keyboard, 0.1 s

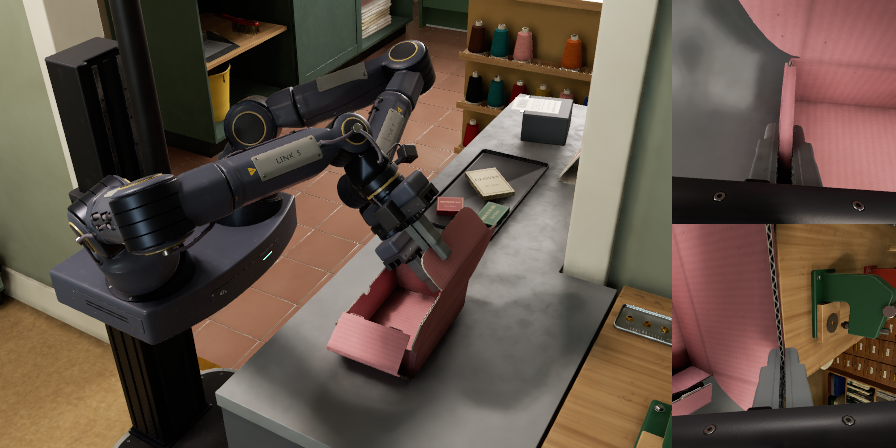R 129 672 942, 62 70 -36, 60 -72 -36, 2. L 145 852 1100, 58 74 -35, -51 0 -86, 9. Base. Camera 888, -2 55 84, 100 4 0

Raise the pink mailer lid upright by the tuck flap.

R> d7 f10 s4 k4 l6 x2 L> w1 x4
